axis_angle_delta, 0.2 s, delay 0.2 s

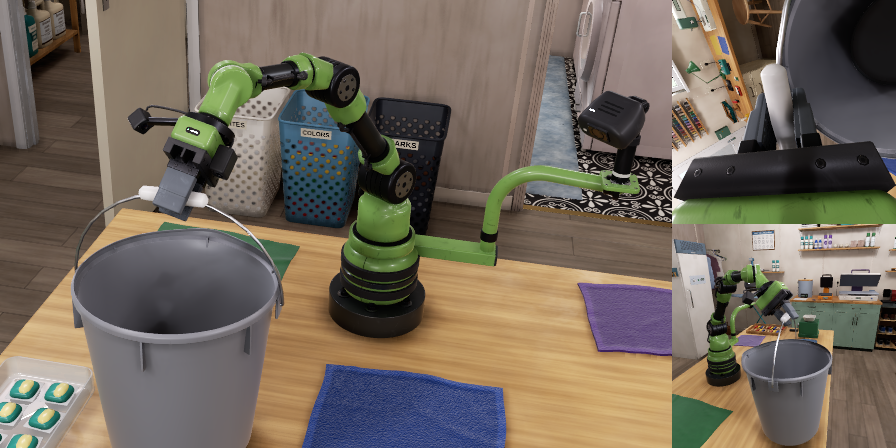R 418 -231 409, 69 -23 -69, -71 -2 -70, 20. Camera 1372 126 959, -86 -13 -49, -18 98 5

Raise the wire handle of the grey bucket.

position: -0.2 0.1 1.7; rotation: -0.91 -0.37 -0.19 0.5; gripper: 0.0
